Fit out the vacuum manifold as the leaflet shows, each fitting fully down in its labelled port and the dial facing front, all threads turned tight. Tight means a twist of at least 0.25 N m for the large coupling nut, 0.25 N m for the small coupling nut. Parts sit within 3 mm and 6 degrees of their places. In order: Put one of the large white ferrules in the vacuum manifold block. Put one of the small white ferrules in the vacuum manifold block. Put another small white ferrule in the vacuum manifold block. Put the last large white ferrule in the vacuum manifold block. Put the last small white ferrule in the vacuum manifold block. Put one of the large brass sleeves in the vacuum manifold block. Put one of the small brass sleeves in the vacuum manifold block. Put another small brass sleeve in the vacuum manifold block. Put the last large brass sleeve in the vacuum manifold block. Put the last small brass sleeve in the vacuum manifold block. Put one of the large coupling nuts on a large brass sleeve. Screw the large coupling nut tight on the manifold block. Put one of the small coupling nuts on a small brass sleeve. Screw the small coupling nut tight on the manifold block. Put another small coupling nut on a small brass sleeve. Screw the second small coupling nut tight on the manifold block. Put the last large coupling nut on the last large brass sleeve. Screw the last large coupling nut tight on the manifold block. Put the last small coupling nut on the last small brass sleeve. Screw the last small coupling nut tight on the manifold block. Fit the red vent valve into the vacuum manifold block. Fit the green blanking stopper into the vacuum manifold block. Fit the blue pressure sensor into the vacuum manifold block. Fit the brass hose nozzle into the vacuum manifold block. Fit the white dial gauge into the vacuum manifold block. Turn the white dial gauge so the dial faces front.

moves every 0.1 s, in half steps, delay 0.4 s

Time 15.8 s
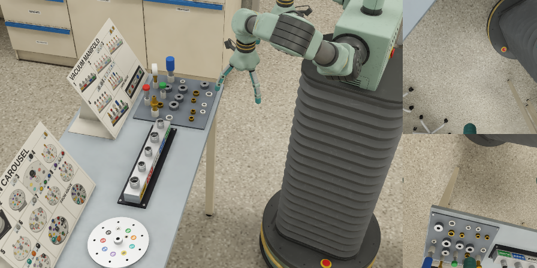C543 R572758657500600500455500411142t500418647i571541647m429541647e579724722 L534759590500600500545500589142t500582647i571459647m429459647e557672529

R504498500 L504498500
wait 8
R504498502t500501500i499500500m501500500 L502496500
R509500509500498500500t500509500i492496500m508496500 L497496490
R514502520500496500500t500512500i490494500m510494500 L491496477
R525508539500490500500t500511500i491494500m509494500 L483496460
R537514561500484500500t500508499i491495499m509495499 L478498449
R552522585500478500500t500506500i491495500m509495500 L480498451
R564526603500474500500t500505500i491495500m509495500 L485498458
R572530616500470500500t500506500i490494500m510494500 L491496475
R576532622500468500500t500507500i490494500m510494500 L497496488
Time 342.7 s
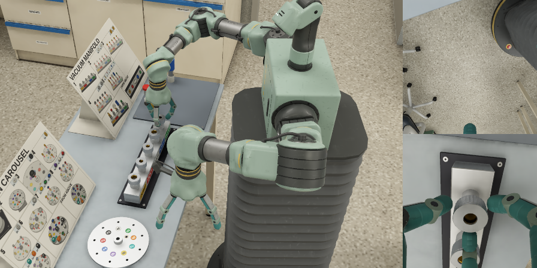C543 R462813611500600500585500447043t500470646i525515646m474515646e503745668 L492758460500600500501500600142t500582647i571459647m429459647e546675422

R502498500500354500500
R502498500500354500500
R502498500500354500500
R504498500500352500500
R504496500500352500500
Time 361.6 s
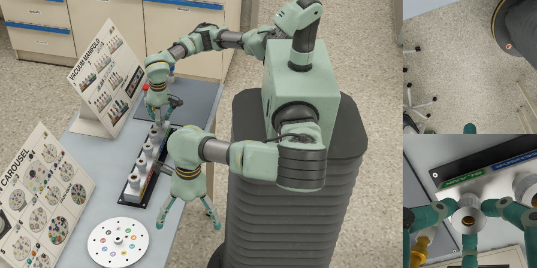C543 R462814611500600500411500454031t500476646i518511645m478512646e506760666 L492758459500600500501500600142t500582647i571459647m429459647e547675422

R502498500500350500500t500498500
R502498500500348500500i501500499
R502496500500348500500
R502496500500348500500i501500500m499500500
R502496500500348500500
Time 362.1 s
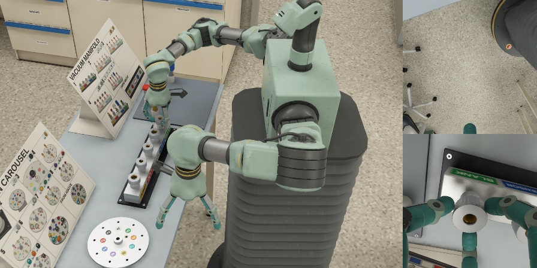C543 R462814611500600500461500408038t500473647i522514646m476514647e505755667 L492758460500600500501500600142t500582647i571459647m429459647e547675422

R502498500500348500500t500499500i502501501
R502498500500346500500
R502498500500346500500i502501501
R502498500500346500500m500501500
R502496500500348500500
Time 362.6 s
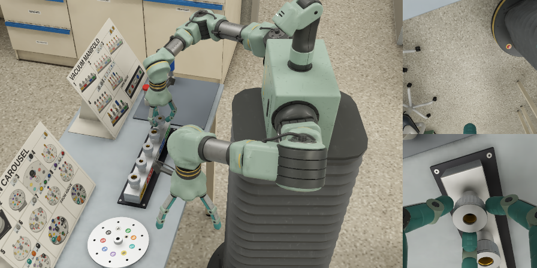C543 R462813611500600500559500419040t500472646i523514646m474514647e503748668 L492758460500600500501500600142t500582647i571459647m429459647e547675422

R502496502500348500500
R504496502500348500500e489460495
R504498502500348500500
R502498500500348500500
R502498500500348500500t500499500
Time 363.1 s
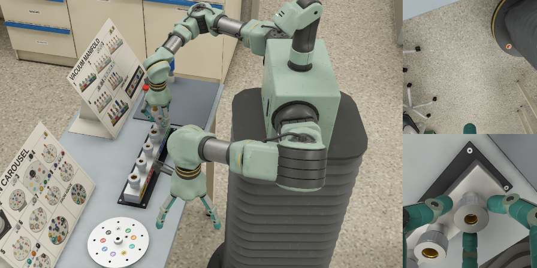C543 R462814611500600500600500501042t500471646i525515647m474515647e501741668 L492758460500600500501500600142t500582647i571459647m429459647e547675422

R502498500500346500500
R502498500500346500500
R502498500500346500500
R502498500500348500500
R502496502500348500500
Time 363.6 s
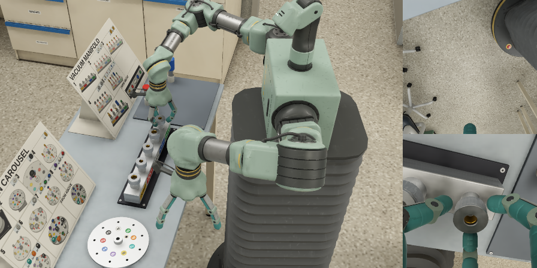C543 R462814611500600500541500591043t500470646i525515647m474515647e500734668 L492758460500600500501500600142t500582647i571459647m429459647e547675422

R502496502500348500500
R504498502500348500500t500504500i496498500m504497500
R502498500500348500500t500505500i496497500
R504498500500354500500i496497500m505497500
R502496500500394500500t500505500i496497500m504497500
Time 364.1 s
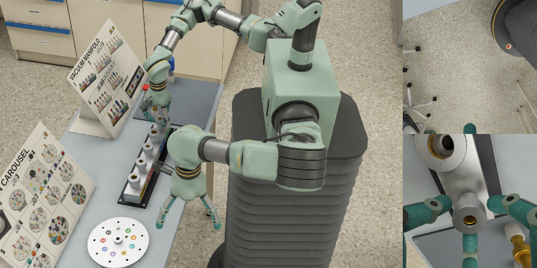C543 R462814611500600500442500581043t500470646i525515647m474515647e498728666 L492758460500600500501500600142t500582647i571459647m429459647e547675422

R502496500500448500500t500503499i495497498m505497498
R502498500500522500500t500511495i485491492m517492492
R502498500500582500500t500514494i482490491m520490490
R502498500500624500500t500512495i485491492m517491491
R502496500500642500500i484492493
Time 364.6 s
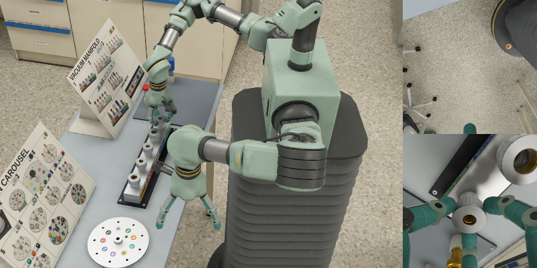C543 R462813611500600500400500503034t500475647i521512647m477512647e497723665 L492758460500600500501500600142t500582647i571459647m429459647e547675422

R502496500500650500500
R502496500500652500500i483493492m515490492
R502496500500654500500e503522504
R502496500500654500500t500513494i481492490m517488490
R502496498500654500500t500515493i479491489m520487489
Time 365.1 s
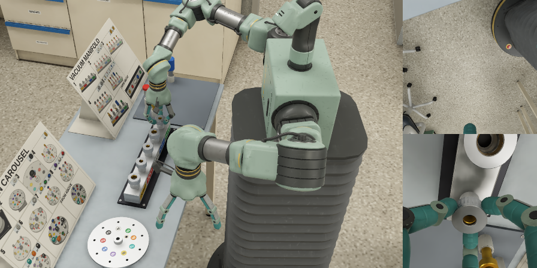C543 R462814611500600500420500560031t500476646i521510646m480512646e497726665 L492758460500600500501500600142t500582647i571459647m429459647e547675422

R502496498500652500500t500517492i477489487m522486487
R502496498502652500500t500517492i476489487m523485486
R502496498502652500500
R502496498500654502500t500517492
R502496498500654502500
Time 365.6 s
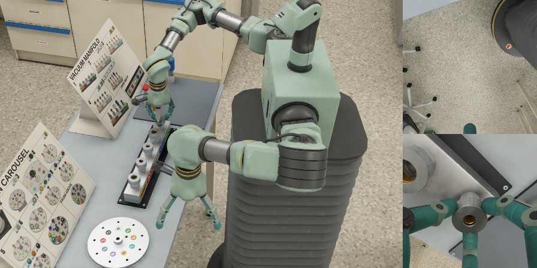C543 R462814611500600500501500600030t500477646i520511646m480512646e499731667 L492758460500600500501500600142t500582647i571459647m429459647e547676422

R502496500500654502500m523484486
R502496500500652500500
R502496498500652500500
R502496498500652500500
R502496498500654500500
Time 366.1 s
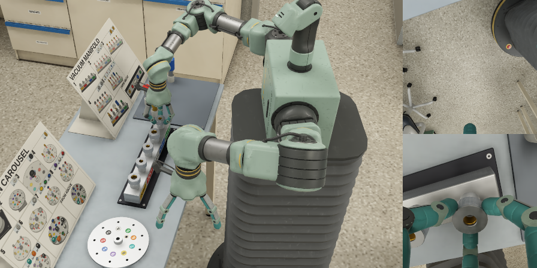C543 R462814612500600500591500541030t500477645i520511646m480512646e500737668 L492758460500600500501500600142t500582647i571459647m429459647e547676422

R502496498500654500500
R500496498500654502500
R500496500500652502500
R500496500500652502500i475490486m522484486
R500496500500652500500
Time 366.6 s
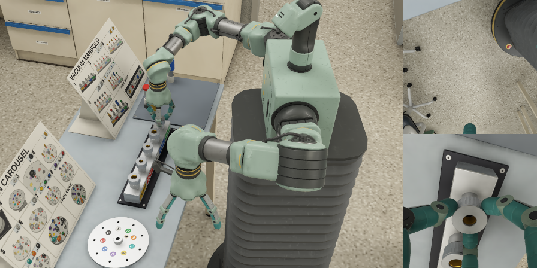C543 R462814611500600500581500442030t500477645i520511646m480512646e502744669 L492758460500600500501500600142t500582647i571459647m429459647e547676422

R500496500500654500500
R500496500500654500500
R500496500500654500500
R502496500500646500500
R502496500500606502500
